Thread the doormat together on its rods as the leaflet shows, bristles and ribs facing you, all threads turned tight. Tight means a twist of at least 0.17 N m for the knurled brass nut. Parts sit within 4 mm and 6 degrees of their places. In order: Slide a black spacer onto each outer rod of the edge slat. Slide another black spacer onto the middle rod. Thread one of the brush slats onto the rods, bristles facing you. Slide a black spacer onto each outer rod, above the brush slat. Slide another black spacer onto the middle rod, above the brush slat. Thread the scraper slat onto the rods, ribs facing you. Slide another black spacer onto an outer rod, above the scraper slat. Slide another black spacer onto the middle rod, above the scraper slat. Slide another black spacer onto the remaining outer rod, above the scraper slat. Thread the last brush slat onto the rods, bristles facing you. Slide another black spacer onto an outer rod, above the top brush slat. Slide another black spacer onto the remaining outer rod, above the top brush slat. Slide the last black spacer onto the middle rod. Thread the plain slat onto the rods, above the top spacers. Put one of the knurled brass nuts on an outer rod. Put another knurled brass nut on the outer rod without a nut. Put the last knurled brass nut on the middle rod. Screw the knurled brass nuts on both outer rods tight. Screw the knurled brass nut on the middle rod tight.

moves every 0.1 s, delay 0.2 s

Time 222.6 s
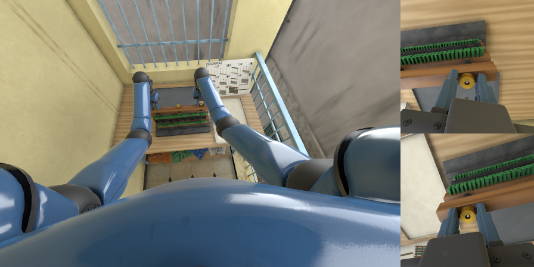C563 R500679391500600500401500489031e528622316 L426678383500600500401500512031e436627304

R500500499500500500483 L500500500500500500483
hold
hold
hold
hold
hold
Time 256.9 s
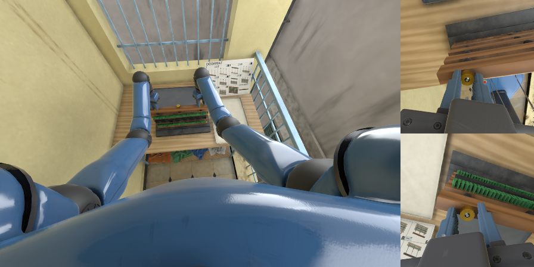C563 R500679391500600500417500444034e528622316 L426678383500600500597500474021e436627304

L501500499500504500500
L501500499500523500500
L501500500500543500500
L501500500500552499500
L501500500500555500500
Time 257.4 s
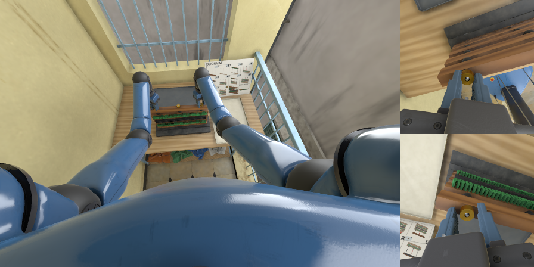C563 R500679391500600500417500444034e528622316 L426678383500600500588500453020e436628304

L501500500500555500500
L501500499500553500500
L500500499500545500500
L499500499500538500500
L500500500500536500500
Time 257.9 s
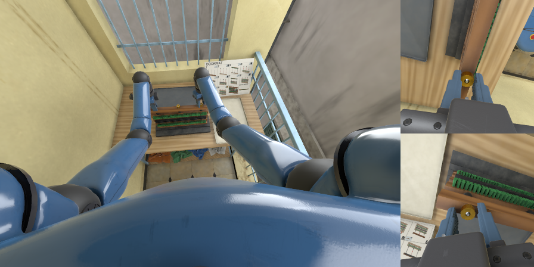C563 R500679391500600500417500444034e528622316 L426679383500600500502500400021e436628304

L500499500500535500500
L500499500500534500500
L500499500500534500500
L500499499500535500500
L500499499500536500500
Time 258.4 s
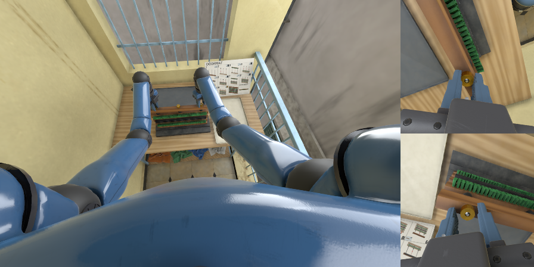C564 R500679391500600500417500444034e528622316 L426679383500600500441500419021e436627304

L500500499500536500500
L500500500500533500500
L500500500500520500500
hold
hold
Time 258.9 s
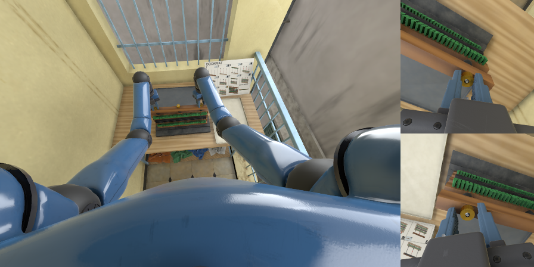C563 R500679391500600500417500444034e528622316 L426679383500600500407500463020e436627304

L500500499500500500511
hold
hold
L500499500
hold
hold
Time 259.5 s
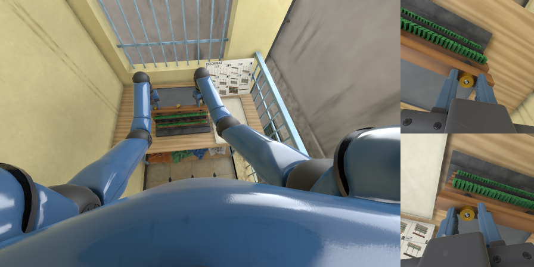C563 R500679391500600500417500444034e528622316 L426679383500600500406500465031e436628304

hold
L500500500500479500503
L500500500500457500500
L500499499500449500500
L500499499500449500500
L500500500500449500500
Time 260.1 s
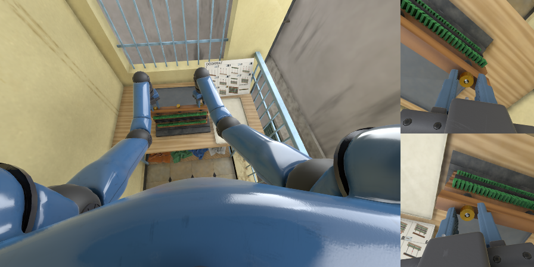C563 R500679391500600500417500444034e528622316 L426679383500600500429500430031e436627304

L500500500500449500500
L500500500500449500500
L500500499500449500500
L500499499500449500500
L500499500500449500500
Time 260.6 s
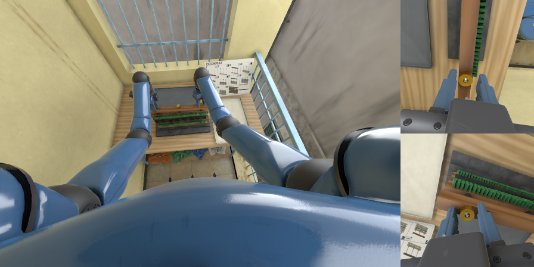C563 R500679391500600500417500444034e528622316 L426679383500600500518500402034e436628304

L500500500500449500500
L500500500500448500500
L500500500500449500500
L500499500500449500500
L501499499500449500500
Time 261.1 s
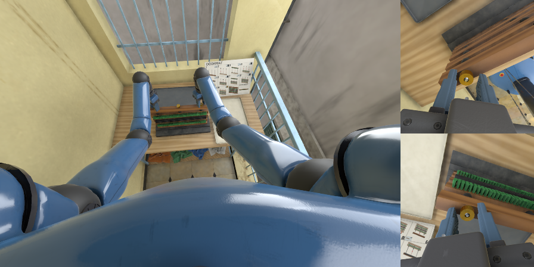C563 R500679391500600500417500444034e528622316 L426679383500600500592500460034e436628304

L501499499500449500500
L500500500500449500500
L500500500500452500500
L500500500500471500500
L500500499500490500500
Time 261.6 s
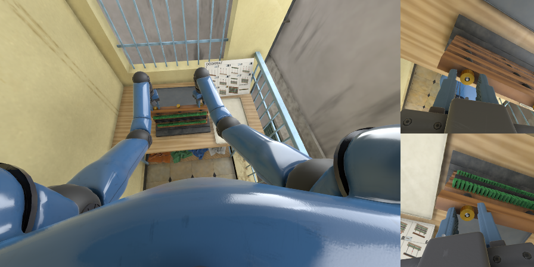C563 R500679391500600500417500444034e528622316 L426678383500600500585500553034e436628304

hold
hold
R500489499 L500490500
R501478499501500500500 L502480500
R505472495505498503500 L511474501500499500500
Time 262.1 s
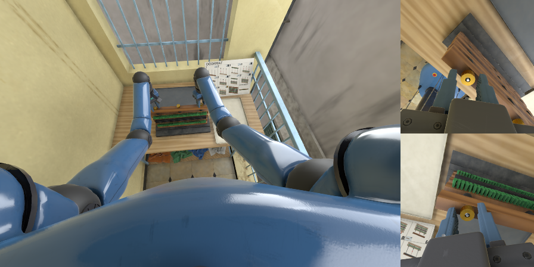C563 R500679391500600500417500444034e528623316 L426678382500600500575500567034e436628304

R511472488508495506540 L523474502500497500500
R516479482511493508540 L536483503500496500500
R519486480513492510540 L546494503500495500500
R520491479513492511540 L549502503500494500500
R519493480512492511540 L548506504500494500500
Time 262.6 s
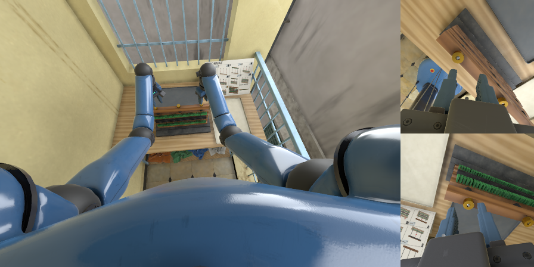C563 R505665385489598514421500438034e536635303 L438667384500600500571500570034e443626306

R517495480512491511540 L541508504500495499500
R516495479512491512531 L534507503500496499500
R516495478511492513500 L524505502500497500500
R517496479511492513500 L516503501
R515496481510493511500 L508502500
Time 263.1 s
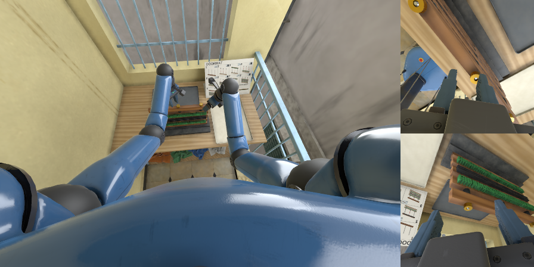C564 R515661374465588532432500426094e547647282 L460671386500600500564500577034e452624307

R512497484508494510500
R509498488505496507500 L500500500
R506498493503497505500
R502499497
hold
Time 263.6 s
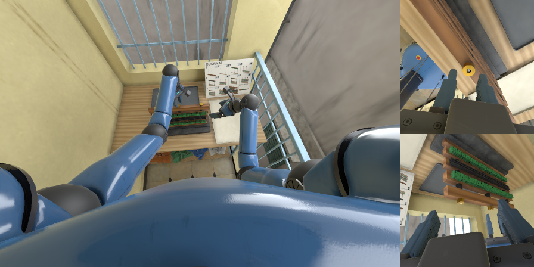C563 R522660365446574540441500419094e552651270 L463671386500600500564500577034e453624308

hold
L500499500
R500500499501500500500
hold
L499503500
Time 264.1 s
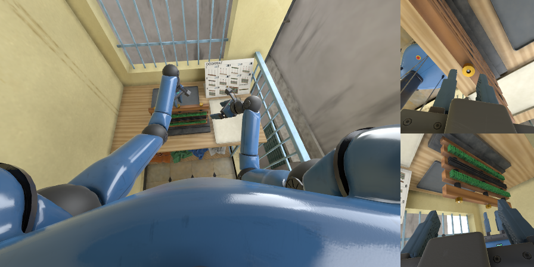C563 R522660365445573540442500419094e552651269 L464671386500600500564500577034e453623308

L499509501
L499512502
L499512502
L499511501
L500508500
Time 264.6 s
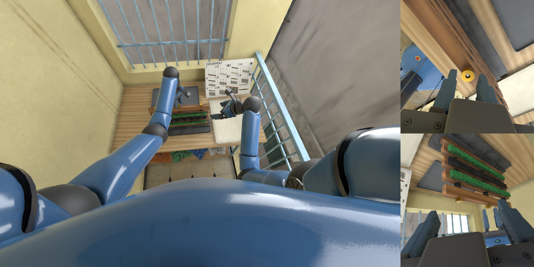C563 R522660365445573540442501419094e552651269 L463676387500600500564500577034e453623308

R500499500 L500505499
hold
hold
L500499500501499500480
hold
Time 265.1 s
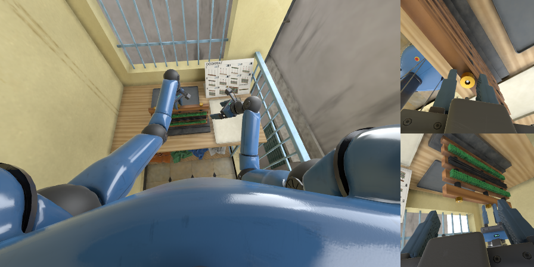C563 R522660365445573540442501419094e552651269 L463679387500600500564500577034e453623308

L500500500500500500500
hold
hold
hold
L500499499500504500500
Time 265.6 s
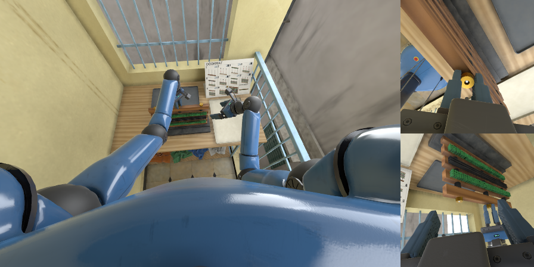C563 R522660365445573540442501419094e552651269 L463679387500600500563500577021e453624307

L500499499500522500500
L500499500500541500504
L500499500500550500500
L500499500500551500500
L500499499500551500500
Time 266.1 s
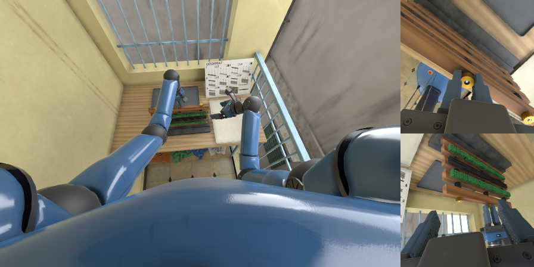C563 R522660365445573540442501419094e552651269 L463679387500600500594500535021e453624307

L500499499500551500500
L500499500500552500500
L500499500500552500500
L500499499500551500500
L500499499500551500500
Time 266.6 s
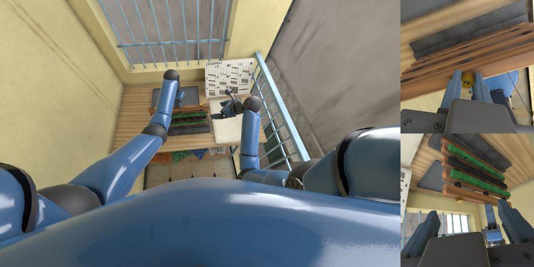C563 R522660365445573540442501419094e552651269 L463679387500600500581500442021e453624308

L500499499500551500500
L500499499500552500500
L500499500500552500500
L500499500500551500500
L500499499500551500500
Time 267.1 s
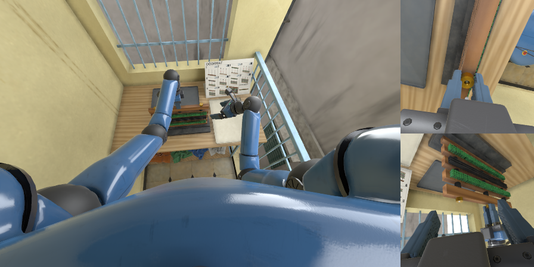C564 R522660365445573540442501419094e552651269 L463679387500600500497500400021e453624308

L500499499500552500500
L500499499500552500500
L500499500500551500500
L500499500500551500500
L500499499500548500500
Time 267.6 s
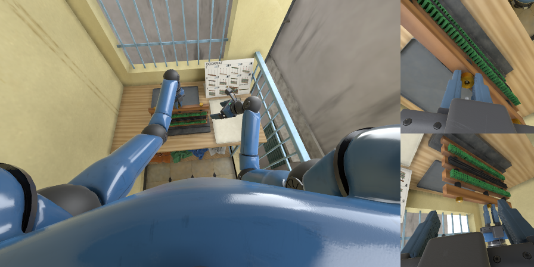C564 R522660365445573540442501419094e552651269 L463679387500600500421500439021e453624307

L500499499500530500500
hold
hold
L500499500500500500500
L500499500500500500510
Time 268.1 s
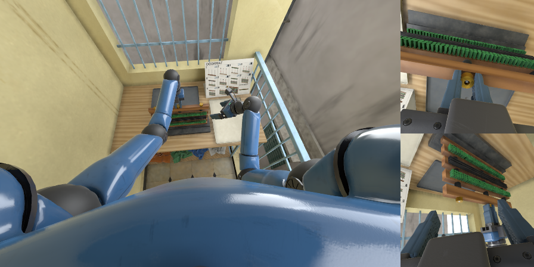C563 R522660365445573540442501419094e552651269 L463679387500600500400500490021e453624308

hold
hold
hold
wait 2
L500500499500496500500
L500500499500477500500
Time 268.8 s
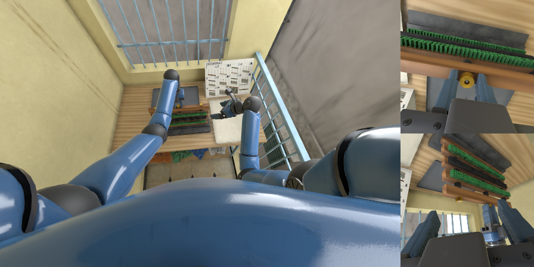C563 R522660365445573540442501419094e552651269 L463679387500600500401500490031e453623308

L500500500500457500500
L500499500500448500500
L500499500500446500500
L500500499500445500500
L500500499500445500500
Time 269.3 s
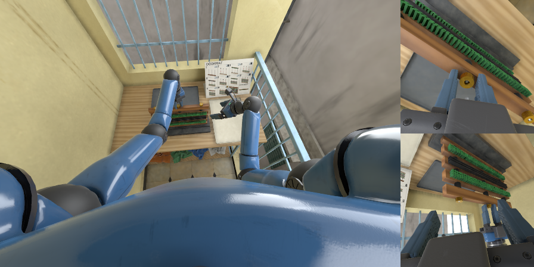C563 R522660365445573540442501419094e552651269 L463679387500600500427500432031e453623308

L500500500500446500500
L500499500500446500500
L500499500500445500500
L500500500500445500500
L500500500500446500500
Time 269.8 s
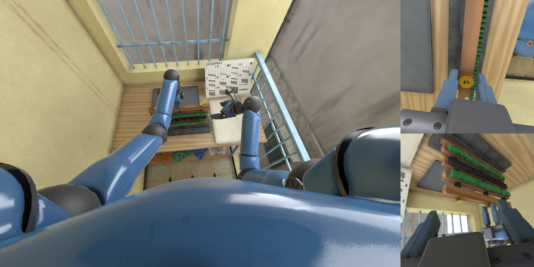C563 R522660365445573540442501419094e552651269 L463679387500600500522500402031e453624308

L500499500500446500500
L500499500500446500500
L500500500500445500500
L500500499500445499500
L500500499500446499500
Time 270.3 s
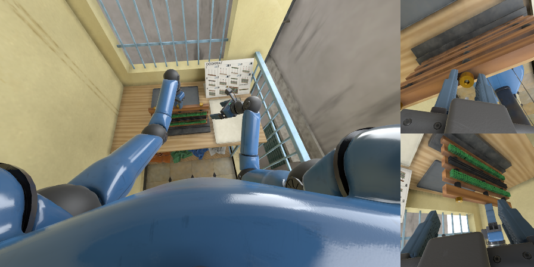C563 R522660365445573540442501419094e552651269 L463679387500600500595500469031e453623308

L500500500500446500500
L500499500500445500500
L500499500500445500500
L500500500500446500500
L500500500500446500500
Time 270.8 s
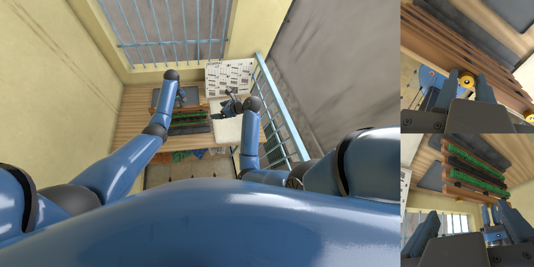C563 R522660365445573540442501419094e552651269 L463679387500600500574500567031e453624308

L500500499500445500500
L500499499500446500500
L500499500500446500500
L500500500500445500500
L500500500500446500500
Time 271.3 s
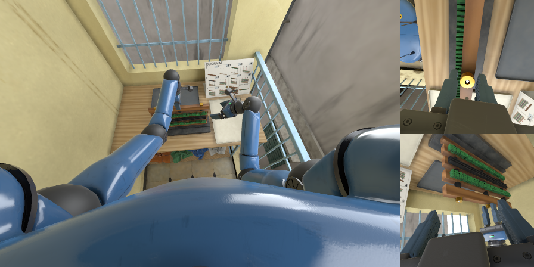C563 R522660365445573540442501419094e552651269 L463679387500600500491500600031e453624308

L500500500500446500500
L500499500501449500500
L500500499501468500500
L500500499500489500500
hold
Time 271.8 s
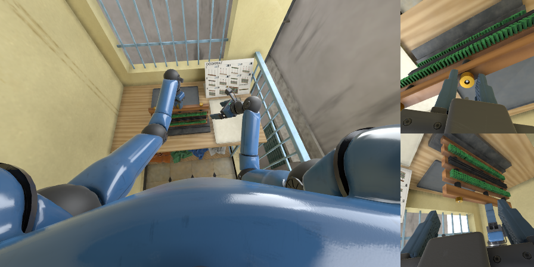C563 R522660365445573540442501419094e552651269 L463679387500600500408500539031e453624307

L500499500500500500483
hold
hold
hold
hold
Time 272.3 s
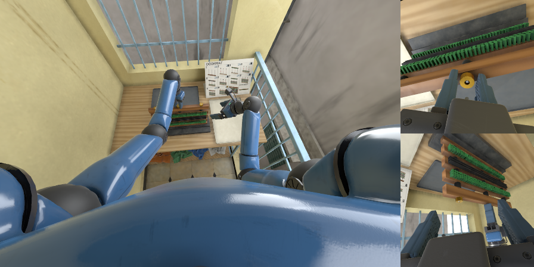C563 R522660365445573540442501419094e552651269 L463679387500600500406500535021e453624307

hold
L500500500500504500500
L500500500500524500504
L500500500500544500500
L500500500500552500500
L500500500500554500500
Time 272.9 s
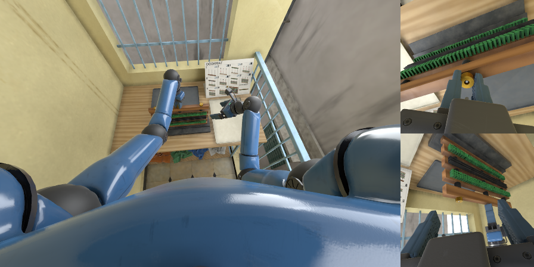C563 R522660365445573540442501419094e552651269 L463679387500600500418500557021e453624308

L500500500500555500500
L500500499500554500500
L500500499500554500500
L500500500500555500500
L500500500500555500500
